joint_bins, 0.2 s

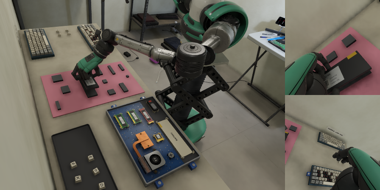R joints 108 41 -69 113 -109 99 -113, 490 -86 290, 0 0 -100, 100 0 0, 96, tips 15 -12 123, 21 106 124, 4 106 125, -13 107 122, -28 104 102. L joints 92 48 -92 93 50 -70 74, 623 227 45, -1 0 -100, -94 -34 1, 30, tips 16 -16 110, 16 -77 110, 6 -45 63, -10 -41 57, -22 -41 51. Torso joints 215. Base. Camera 568 937 620, -21 -71 -67, -98 16 14

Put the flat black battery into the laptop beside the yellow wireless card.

128 128 128 128 128 128 128 255 128 128 128 128 128 128 128 128 128 128 128 128 128 128 128 133 130 130 131 133 123 125 39 128 128 128 128 128 128 128 128 128 128 127 128 128 128 128 128 128 128 128
